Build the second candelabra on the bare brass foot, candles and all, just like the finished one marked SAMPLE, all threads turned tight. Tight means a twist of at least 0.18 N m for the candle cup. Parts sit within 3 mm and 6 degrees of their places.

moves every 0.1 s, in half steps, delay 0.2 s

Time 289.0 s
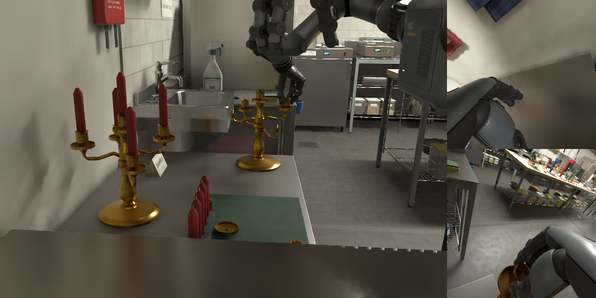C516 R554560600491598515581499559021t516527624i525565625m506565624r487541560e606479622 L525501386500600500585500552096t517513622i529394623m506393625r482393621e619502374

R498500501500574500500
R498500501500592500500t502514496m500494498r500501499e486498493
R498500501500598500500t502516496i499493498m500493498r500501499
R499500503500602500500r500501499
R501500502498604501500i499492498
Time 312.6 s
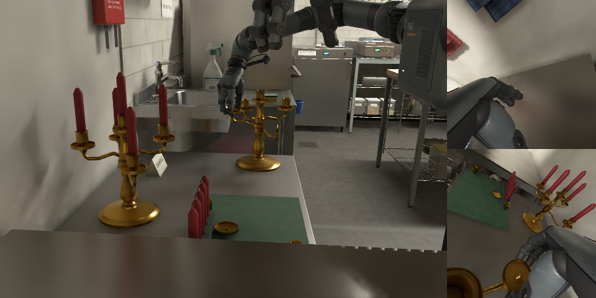C516 R508565584501600501451502413050t516512623i526578625m506579625r486543557e599487621 L525501386500600500585500552096t517513622i529394623m506393625r482393621e619502374

Rt500498500i500502500m500502500
Rt500498500i500503500m500503500
Rt500495500i501507500m500506500r500499501
Rr500499505
Rt501498500r500499505
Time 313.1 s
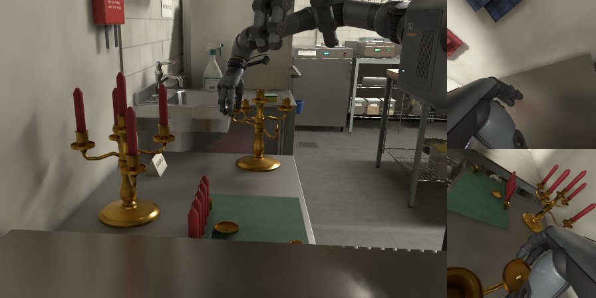C516 R508565584502600501451502413058t516509623i527583625m506584625r486543557e599487621 L525501386500600500585500552096t517513622i529394623m506393625r482393621e619502374

Rr500499505
Rr500499505
Rr500499504
Rr500499503
hold
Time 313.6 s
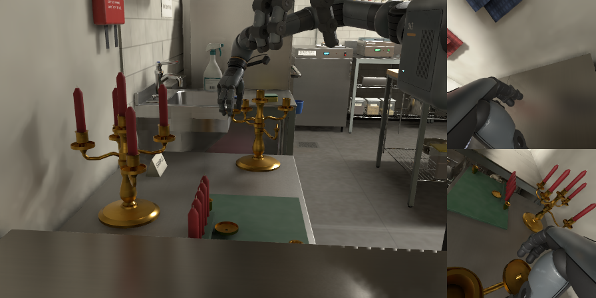C516 R508565584502600501451502413063t517507623i527586625m506587625r487541565e599487621 L525501386500600500585500552096t517513622i529394623m506393625r482393621e619502374

hold
R500488500
R500474496500504500500t500503500i500498500m500497500e502482499
R496462478500514500500t500509500i499493500m500492500
R491454456500526500500t500502500i500501500m500499500
R489466433500534500500t500506500i500498500m500498500r500500499
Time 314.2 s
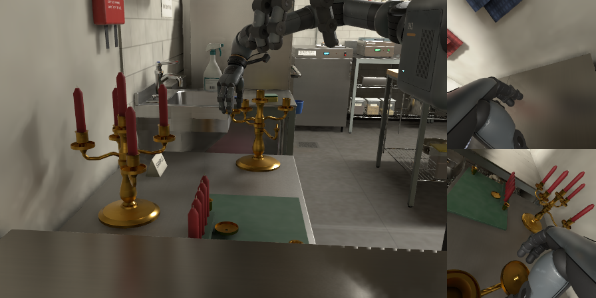C516 R508561583502600501448502414060t517508623i527585625m506585625r487540566e600484621 L525501386500600500585500552096t517513622i529394623m506393625r482393621e619502374

R484478413501536502500t500501500i500498500m500498500r500500501
R482492398501538502500t500504500m500495500
R480502395501538502500t500504500i500495500m500495500r500500501
R481510392499536503500i500495500m500496500e447498467
R481516388499536503500t500501500i500499500m500499500
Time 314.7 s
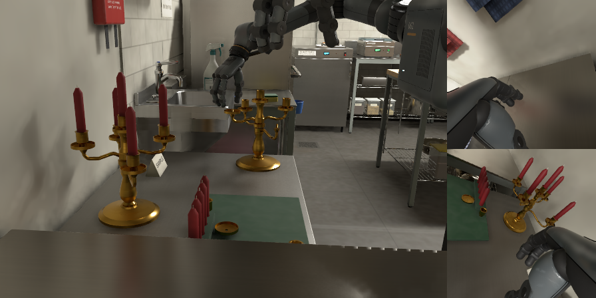C516 R504555562502600501424503436049t517515624i527581625m506579625r487540567e595480618 L525501386500600500585500552096t517513622i529394623m506393625r482393621e619502374

R482520389499536503500t500507499i500497499m500496499r500500498
R483526391499536503500t500501500m500499500r500500499
R482530394499536503500t500506499i500495499m500496499r500500498
R480536395501536502500t500497500i500500501m500501500r500500501e429540427
R481540396501536502500e433536416
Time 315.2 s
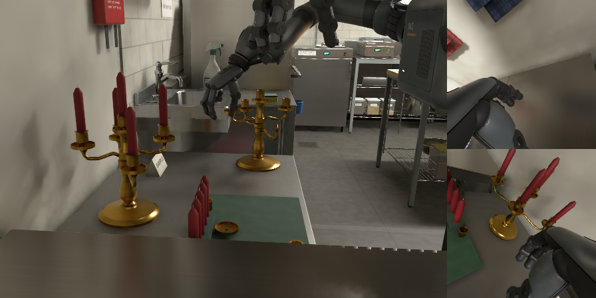C516 R500559536502600501408502461038t517520623i526576624m506575624r487540566e581484608 L525501386500600500585500552096t517513622i529394623m506393625r482393621e619502374

R481544396501536502500m500502501
R483550402501534502500
R485556406501534502500
R486566412501534502500e469554391
R486572423501534502500e479552388
